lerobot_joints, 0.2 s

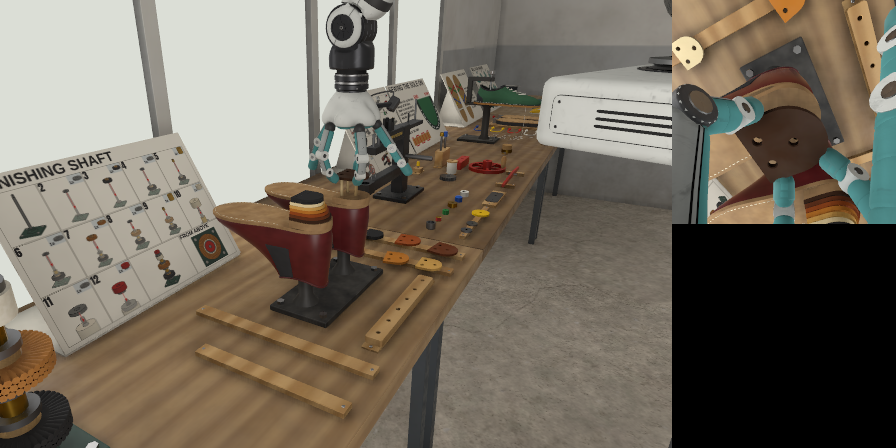R joints -22 35 110 -1 34 -96, 525 182 223, 1 -1 -100, -48 88 -1, 58, tips 0 -38 146, 100 -33 140, 22 30 146, -22 30 146, -89 -29 145. Torso joints 836. Camera -109 771 464, 70 -61 -37, -66 -75 -1
{"j1.pos": -21.5, "j2.pos": 35.4, "j3.pos": 110.3, "j4.pos": -0.9, "j5.pos": 33.8, "j6.pos": -96.5, "grip.pos": 37, "thumb_x.pos": 0.0, "thumb_y.pos": -37.6, "thumb_z.pos": 146.2, "index_x.pos": 99.8, "index_y.pos": -32.8, "index_z.pos": 140.0, "middle_x.pos": 21.5, "middle_y.pos": 30.1, "middle_z.pos": 146.4, "ring_x.pos": -21.7, "ring_y.pos": 30.0, "ring_z.pos": 146.2, "little_x.pos": -89.3, "little_y.pos": -29.2, "little_z.pos": 145.2, "t1.pos": 835.6}

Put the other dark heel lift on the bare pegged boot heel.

{"j1.pos": -21.6, "j2.pos": 36.5, "j3.pos": 110.3, "j4.pos": -1.0, "j5.pos": 32.9, "j6.pos": -96.4, "grip.pos": 28, "thumb_x.pos": 0.0, "thumb_y.pos": -28.9, "thumb_z.pos": 143.2, "index_x.pos": 99.3, "index_y.pos": -32.1, "index_z.pos": 140.8, "middle_x.pos": 17.8, "middle_y.pos": 23.3, "middle_z.pos": 144.4, "ring_x.pos": -18.5, "ring_y.pos": 23.2, "ring_z.pos": 144.2, "little_x.pos": -89.1, "little_y.pos": -29.2, "little_z.pos": 145.3, "t1.pos": 835.5}
